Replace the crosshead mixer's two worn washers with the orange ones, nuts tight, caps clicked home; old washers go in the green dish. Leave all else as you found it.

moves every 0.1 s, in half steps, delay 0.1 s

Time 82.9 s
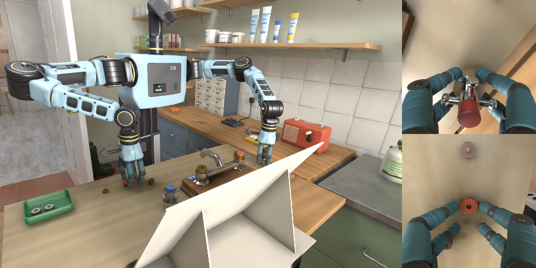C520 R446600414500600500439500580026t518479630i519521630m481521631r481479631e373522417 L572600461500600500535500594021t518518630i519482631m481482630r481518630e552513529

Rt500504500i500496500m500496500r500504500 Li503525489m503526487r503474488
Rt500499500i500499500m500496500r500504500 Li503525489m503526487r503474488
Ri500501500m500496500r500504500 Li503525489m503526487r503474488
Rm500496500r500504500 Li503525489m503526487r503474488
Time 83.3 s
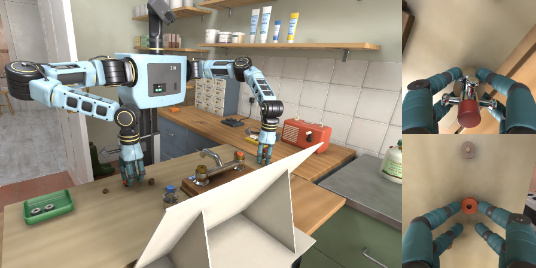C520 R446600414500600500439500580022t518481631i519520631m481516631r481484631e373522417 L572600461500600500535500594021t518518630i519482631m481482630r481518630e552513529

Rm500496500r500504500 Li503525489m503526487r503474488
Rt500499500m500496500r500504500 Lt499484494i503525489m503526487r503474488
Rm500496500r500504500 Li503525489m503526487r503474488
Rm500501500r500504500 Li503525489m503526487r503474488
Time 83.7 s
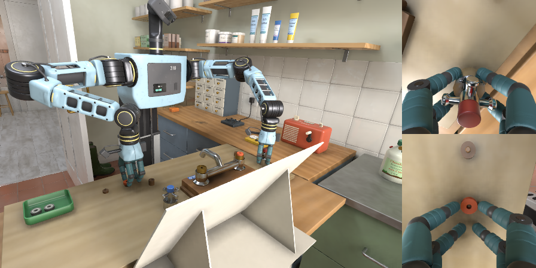C520 R446600414500600500439500580024t518480631i519520631m481512631r481488631e373522417 L572600461500600500535500594021t518519630i519482631m481482630r481518630e552513529

Rr500504500 Li503525489m503526487r503474488
Rt500499500r500504500 Li503525489m503526487r503474488
Rr500502500 Li503525489m503526487r503474488
Rt500502500i500496499m500495499r500503499 Li503525489m503526487r503474488
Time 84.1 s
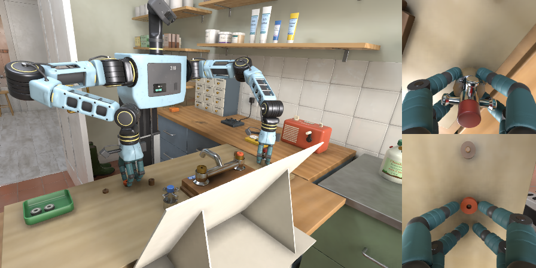C520 R446600414500600500439500580025t518479631i519520631m481513631r481493631e373522417 L572600461500600500535500594021t518519630i519482631m481482630r481518630e552513529

Rt500504500i500496500m500496500r500503500 Li503525488m503526487r503474488
Li503525488m503526487r503474488
Rt500499501i500502501m500497501 Li503525489m503526487r503474488
Rm500496500 Li503525489m503526487r503474488
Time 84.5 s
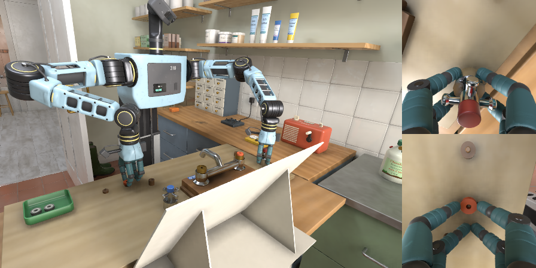C520 R446600414500600500439500580022t518481631i519519631m481510631r481495631e373522417 L572600461500600500535500594021t518519630i519482631m481482630r481518630e552513529

Rt500499500i500501500m500495500 Li503525489m503526487r503474488
Rt500503499i500497499m500497499r500503499 Li503525488m503526487r503474488
Rt500506498i500492498m500494497r500507497 Li503525488m503526487r503474488
Rt500505500i500495500m500496500r500502500 Li503525488m503526487r503474488
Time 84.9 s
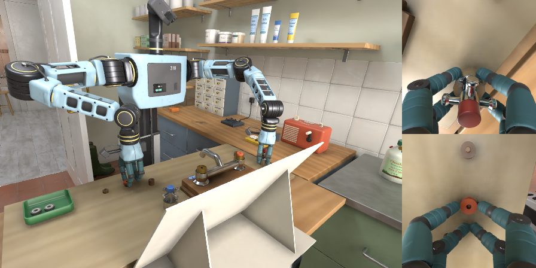C520 R446600414500600500439500580022t518481631i519519631m481508632r481494631e373522417 L572600461500600500535500594021t518519630i519482631m481482630r481518630e552513529

Rt500501499i500497499m500495498r500504498 Li503525489m503526487r503474488
Rt500503499i500494498m500492497r500507497 Li503525489m503526487r503474488
Ri500493497 Li503525488m503526487r503474488
Rt500505499i500493498m500492497r500508497 Li503525488m503526487r503474488
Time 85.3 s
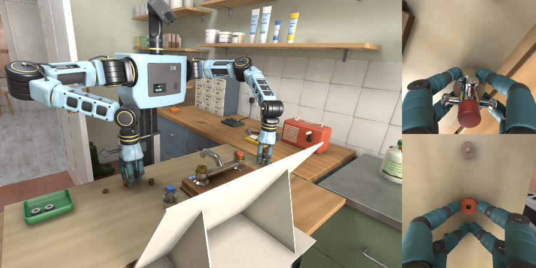C520 R446600414500600500439500580020t518482631i519518631m481507632r481495631e373522417 L572600461500600500535500594021t518519630i519482631m481482630r481518630e552513529

R499496504 Li503525488m503526487r503474488
R501486504500492500500 Li503525488m503526487r503474488
R505474503500482500500 Li503525488m503526487r503474488
R516460499500454500500 Li503525488m503526487r503474488
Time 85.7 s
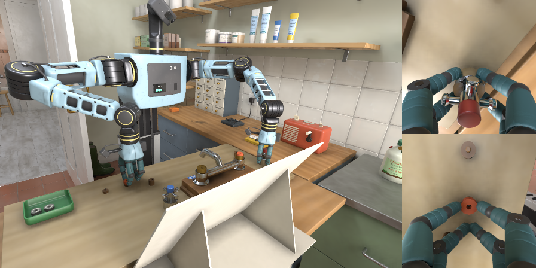C520 R446599414500600500438500578020t518482631i519518631m481507632r481495632e373522417 L572600461500600500535500594021t518519630i519482631m481482630r481518630e552513529

R534448496500422500500 Li503525488m503526487r503474488
R554442492500392500500 Li503525488m503526487r503474488
R567442492500376500500 Li503525488m503526487r503474488
R572446491500370500500 Li503525488m503526487r503474488
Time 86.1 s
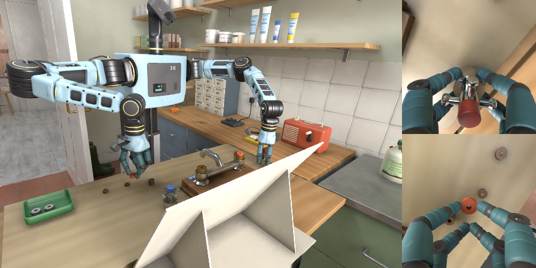C520 R452591413500600500409500542020t518482631i519518631m481507632r481495632e376521415 L571600461500600500535500594021t518519630i519482631m481482630r481518630e552513529

R575448492499370498500e573468465 Li503525488m503526487r503474488
R575450492499370498500e576466469 Li503525488m503526487r503474488
R575450492499370498500e575466473 Li503525488m503526487r503474488
R577454491499368498500e577470477 Li503525488m503526487r503474488
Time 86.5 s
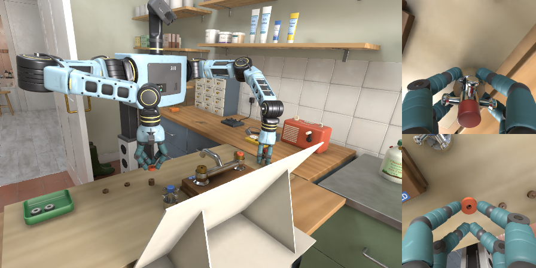C520 R465582411500600501405500468020t518482631i519518631m481507632r481495632e388516409 L572600461500600500535500594021t518519630i519482631m481482630r481518630e552513529

R581456490499368498500e582470481 Li503525488m503526487r503474488
R583460490499368498500 Li503525488m503526487r503474488
R582462488499370498500 Li503525488m503526487r503474488
R583468490499370498500 Li503525488m503526487r503474488
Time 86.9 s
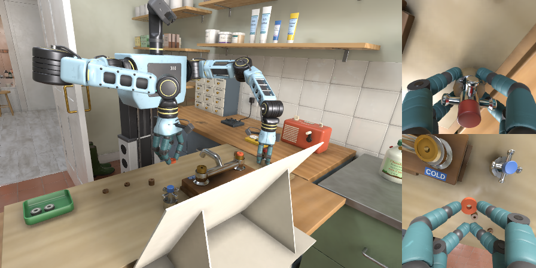C520 R479575409500600500455500411020t518482631i519518631m481507632r481495632e401510405 L572600461500600500535500594021t518519630i519482631m481482630r481518630e552513529

R584474489499370498500 Li503525488m503526487r503474488
R584486489499370498500e588492501 Li503525488m503526487r503474488
R583500490499372498500e589496504 Li503526488m503526487r503474488
R569518492499382498500 Li503526488m503526487r503474488
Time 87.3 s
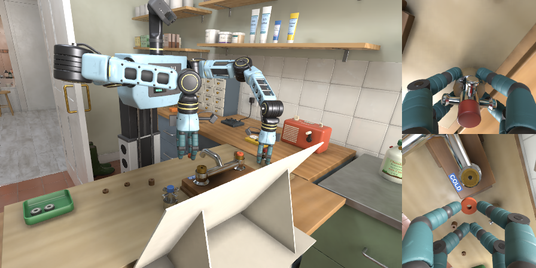C520 R493571407499600501528501404020t518482631i519518631m481507632r481495632e415508405 L572600461500600500535500594021t518519630i519482631m481482630r481518630e552513529

R548536494499396498500 Li503525488m503526487r503474488
R524542497498424499500 Li503525488m503526487r503474488
R508540500498456499500 Li503525488m503526487r503474488
R501526502 Li503526488m503526487r503474488
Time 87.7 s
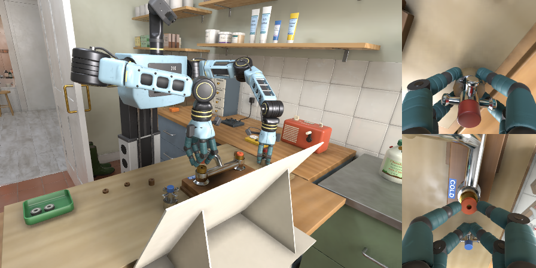C520 R502577406499600500576501435020t518482631i519518631m481507632r481495632e426510405 L572600461500600500535500594021t518519630i519482631m481482630r481518630e552513529

R498514501499496498500 Li503526488m503526487r503474488
Li503525488m503526487r503474488
Li503525488m503526487r503474488
R497498503 Li503526488m503526487r503474488
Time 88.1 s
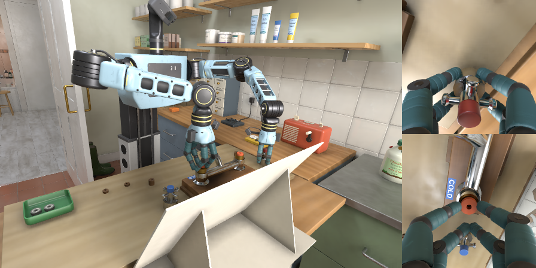C520 R502580405500600500579500438020t518482631i519518631m481507632r481495632e426512405 L572600461500600500535500594021t518519630i519482631m481482630r481518630e552513529

Li503526488m503526487r503474488
Li503526488m503526487r503474488
R499498502 Li503525488m503526487r503474488
R499500502 Li503525488m503526487r503474488
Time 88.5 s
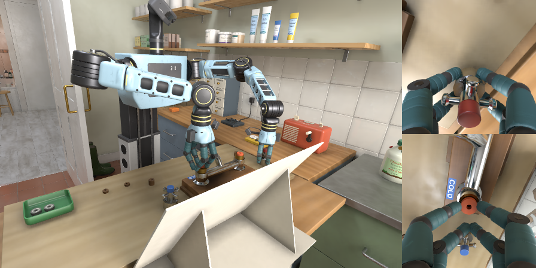C520 R502580406500600500578500438020t518482631i519518631m481507632r481495632e426512405 L572600461500600500535500594021t518519630i519482631m481482630r481518630e552513529

R499502502 Li503526488m503526487r503474488
R499506502 Li503526488m503526487r503474488
R499506502 Li503526488m503526487r503474488
R499506502 Li503526488m503526487r503474488
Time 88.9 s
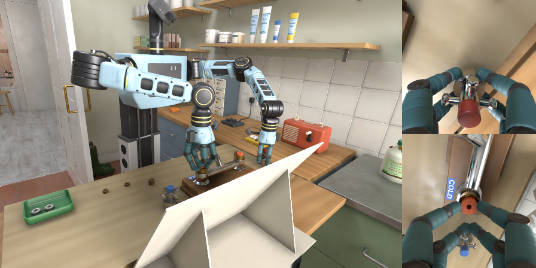C520 R502580406500600500578500438020t518482631i519518631m481507632r481495632e426512405 L572600461500600500535500594021t518519630i519482631m481482630r481518630e552513529

Li503526488m503526487r503474488
Li503526488m503526487r503474488
Li503526488m503526487r503474488
Li503526488m503526487r503474488
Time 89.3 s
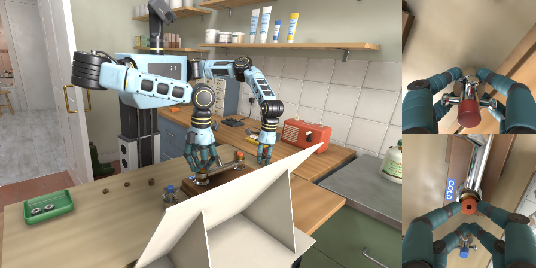C520 R502581406500600500578500438020t518482631i519518631m481507632r481495632e426512405 L572600461500600500535500594021t518519630i519482631m481482630r481518630e552513529

Li503526488m503526487r503474488
Li503526488m503526487r503474488
Li503526488m503526487r503474488
Li503526488m503526487r503474488
